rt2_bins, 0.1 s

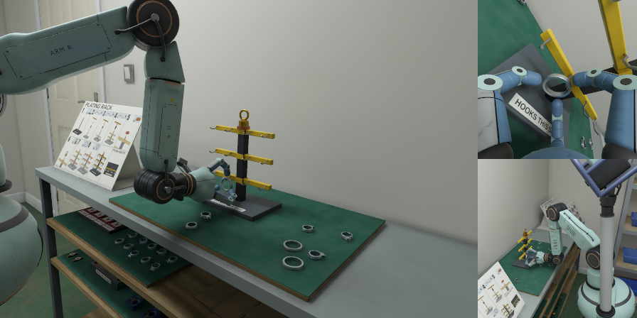R 508 -179 74, 98 0 -21, 10 -87 48, 47, tips 0 -33 133, 27 16 133, -27 15 133. Base. Camera -154 -762 356, 75 62 -23, 64 -77 4

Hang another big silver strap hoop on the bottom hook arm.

0 128 128 128 128 128 128 164 128 128 128 128 128 128 128 128 128 128 128 128
